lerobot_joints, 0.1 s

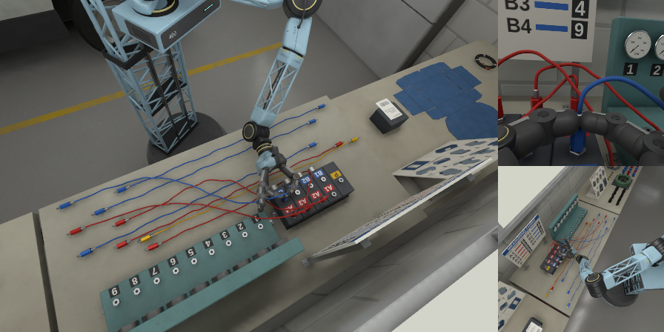R joints -28 89 -40 108 -132 65 -54, 792 -253 113, 81 -58 -1, -58 -81 1, 0, tips 0 -13 159, 30 96 176, 0 8 161, -30 96 176. Torso joints 727. Base. Camera 796 -588 907, -19 40 -89, 84 54 6
{"j1.pos": -28.0, "j2.pos": 88.9, "j3.pos": -40.1, "j4.pos": 108.2, "j5.pos": -132.0, "j6.pos": 65.0, "j7.pos": -53.8, "grip.pos": 0, "thumb_x.pos": 0.0, "thumb_y.pos": -13.4, "thumb_z.pos": 158.7, "index_x.pos": 30.3, "index_y.pos": 95.8, "index_z.pos": 176.1, "middle_x.pos": 0.0, "middle_y.pos": 8.4, "middle_z.pos": 161.5, "ring_x.pos": -30.3, "ring_y.pos": 95.9, "ring_z.pos": 175.9, "t1.pos": 726.8, "forward.pos": 0.0, "left.pos": 0.0, "turn_left.pos": 0.0}

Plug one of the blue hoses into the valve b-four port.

{"j1.pos": -28.0, "j2.pos": 88.8, "j3.pos": -40.2, "j4.pos": 108.2, "j5.pos": -132.1, "j6.pos": 65.0, "j7.pos": -53.8, "grip.pos": 9, "thumb_x.pos": 0.0, "thumb_y.pos": -23.4, "thumb_z.pos": 158.7, "index_x.pos": 30.3, "index_y.pos": 115.5, "index_z.pos": 164.5, "middle_x.pos": 0.0, "middle_y.pos": 21.4, "middle_z.pos": 160.5, "ring_x.pos": -30.3, "ring_y.pos": 121.9, "ring_z.pos": 158.9, "t1.pos": 727.1, "forward.pos": 0.0, "left.pos": 0.0, "turn_left.pos": 0.0}
